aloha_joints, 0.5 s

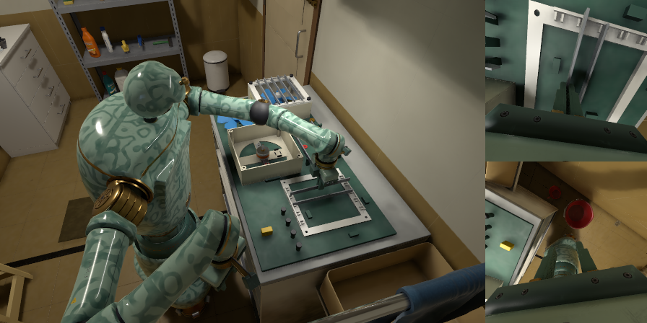R joints 136 77 -101 127 153 -128 121, 391 -340 995, 0 0 -100, -41 -91 0, 38. L joints 95 5 -71 53 110 -121 -72, 649 63 873, 4 2 -100, 37 -93 0, 3. Torso joints 211. Base. Camera 488 -575 1659, -12 67 -73, 99 14 -4
[1.655, 0.090, -1.238, 0.928, 1.928, -2.108, -1.264, 0.03, 2.382, 1.348, -1.763, 2.221, 2.677, -2.227, 2.105, 0.34, 0.211, 0.000, 0.000, 0.000]

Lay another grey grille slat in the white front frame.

[1.633, 0.096, -1.242, 0.949, 1.907, -2.088, -1.261, 0.00, 2.382, 1.348, -1.763, 2.221, 2.677, -2.227, 2.105, 0.34, 0.211, 0.000, 0.000, 0.000]
